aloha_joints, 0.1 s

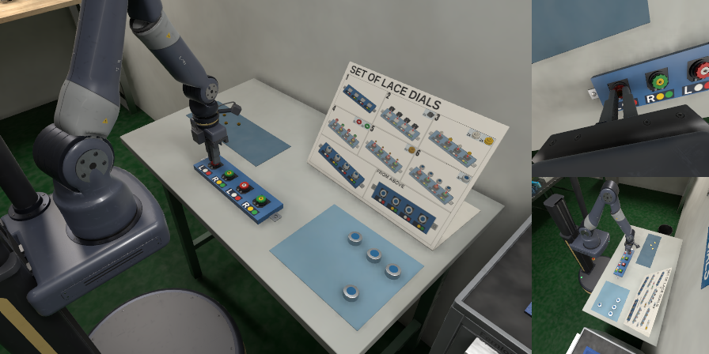R joints -14 41 111 1 28 12, 397 86 42, 0 1 -100, 1 -100 -1, 11. Torso joints 525. Base. Camera -6 -703 710, 45 61 -65, 77 -63 -6
[-0.244, 0.711, 1.942, 0.018, 0.483, 0.216, 0.10, 0.525, 0.000, 0.000, 0.000]

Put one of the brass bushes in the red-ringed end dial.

[-0.244, 0.711, 1.942, 0.017, 0.482, 0.216, 0.08, 0.525, 0.000, 0.000, 0.000]
